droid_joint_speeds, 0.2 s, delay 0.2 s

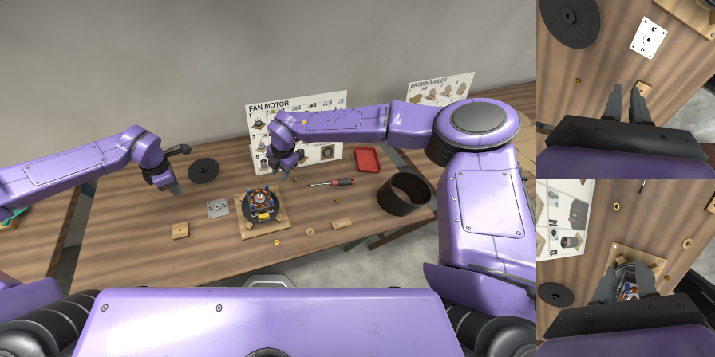R joints 107 20 62 94 83 80 90, 489 -42 165, -1 0 -100, -71 -70 1, 34. L joints 112 73 59 120 62 93 -42, 426 306 172, 0 0 -100, -87 -50 0, 17. Torso joints 831. Base. Head 0 57. Camera 120 0 713, 54 0 -84, 0 -100 0

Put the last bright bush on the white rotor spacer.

[-0.25, 0.02, -0.12, -0.43, 0.02, -0.19, -1.38, 0.64, 0.00, 0.00, 0.00, 0.00, 0.00, 0.00, 0.00, 0.81, 0.000, 0.000, 0.000, 0.00, 0.00, 0.00]
